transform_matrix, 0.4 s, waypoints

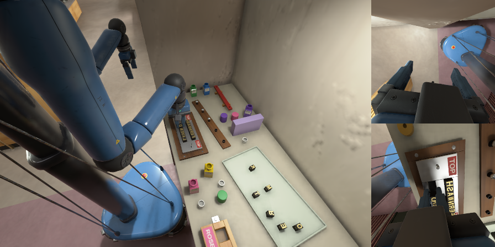R 335 -83 47, 0 -1 -100, 94 -35 0, 17. L 300 329 142, 1 1 -100, -56 -83 -1, 94. Base. Camera 91 -536 629, 34 57 -75, 82 -57 -6
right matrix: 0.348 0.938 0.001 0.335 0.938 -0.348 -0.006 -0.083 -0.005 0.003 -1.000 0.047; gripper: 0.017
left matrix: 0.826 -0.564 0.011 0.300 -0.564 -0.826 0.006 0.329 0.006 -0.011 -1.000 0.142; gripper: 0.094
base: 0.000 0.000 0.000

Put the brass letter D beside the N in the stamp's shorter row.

right matrix: 0.348 0.937 0.001 0.335 0.937 -0.348 -0.006 -0.084 -0.005 0.003 -1.000 0.038; gripper: 0.000
left matrix: 0.826 -0.564 0.011 0.300 -0.564 -0.826 0.006 0.329 0.006 -0.011 -1.000 0.143
